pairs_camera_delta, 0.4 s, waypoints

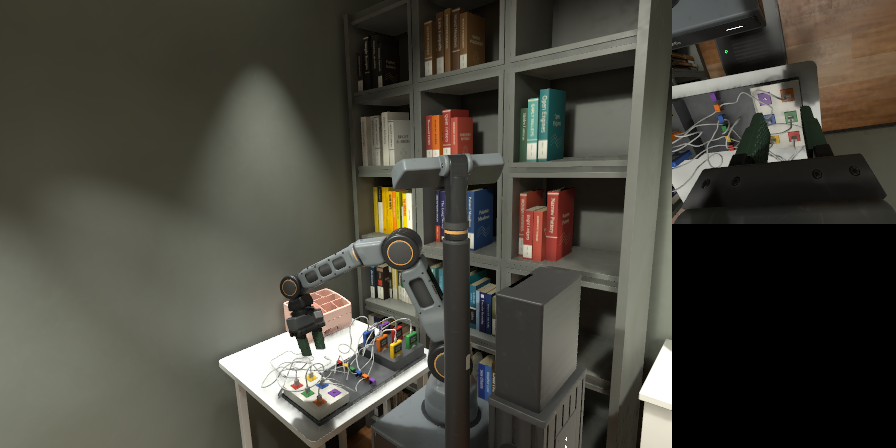R -66 361 1109, 28 96 -8, -75 17 -64, 40. Base. Camera 762, -6 -98 -18

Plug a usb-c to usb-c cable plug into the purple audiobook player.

position x=+13 y=-20 z=+152 rotation rx=+5.8 ry=+3.1 rz=+4.6 grip=-14 | base forward=+0 left=+0 turn_left=+0.0
